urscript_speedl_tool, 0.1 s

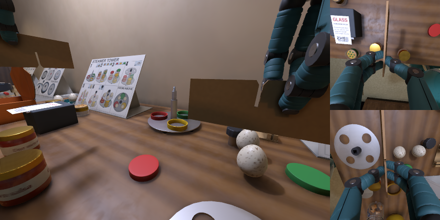R 125 21 117, 3 100 5, 48 -6 88, 0, tips 0 -8 144, 12 7 146, -12 7 146. L -274 -65 234, -2 99 12, 87 7 -49, 0, tips 0 6 145, 12 -8 146, -12 -8 146. Base. Head 29 17. Camera 183, 0 30 96, 100 0 0

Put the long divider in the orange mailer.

speedl(in_tool([0.000, 0.000, 0.000, 0.00, 0.00, 0.00]), a=5) # right
rq_move(255) # right
set_thumb([0.000, 0.000, 0.000]) # right
set_index([0.000, 0.000, 0.000]) # right
set_middle([0.000, 0.000, 0.000]) # right
speedl(in_tool([0.000, 0.000, 0.000, 0.00, 0.00, 0.00]), a=5) # left
rq_move(254) # left
set_thumb([0.000, 0.000, 0.000]) # left
set_index([0.000, 0.000, 0.000]) # left
set_middle([0.000, 0.000, 0.000]) # left
set_base([-0.001, 0.020, 0.00])
set_head([0.00, 0.00])
